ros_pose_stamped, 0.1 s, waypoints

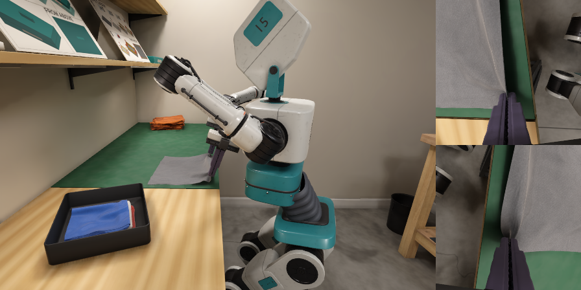R 390 -169 44, 23 21 -95, 87 39 30, 2. L 278 69 43, 28 12 -95, -87 -39 -31, 2. Base. Camera -77 876 443, 36 -88 -31, -92 -39 2
right_pose: {position: {x: 0.3897, y: -0.1689, z: 0.0438}, orientation: {x: 0.531, y: 0.832, z: 0.155, w: 0.042}}
right_gripper: {position: 0.0021}
left_pose: {position: {x: 0.2778, y: 0.0691, z: 0.0426}, orientation: {x: -0.828, y: 0.539, z: -0.086, w: 0.129}}
left_gripper: {position: 0.0019}
base: {forward: 0.0000, left: 0.0000, turn_left: 0.000}

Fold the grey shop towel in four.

right_pose: {position: {x: 0.3883, y: -0.1688, z: 0.0388}, orientation: {x: 0.532, y: 0.833, z: 0.147, w: 0.037}}
right_gripper: {position: 0.0000}
left_pose: {position: {x: 0.2769, y: 0.0684, z: 0.0376}, orientation: {x: -0.829, y: 0.540, z: -0.083, w: 0.123}}
left_gripper: {position: 0.0000}
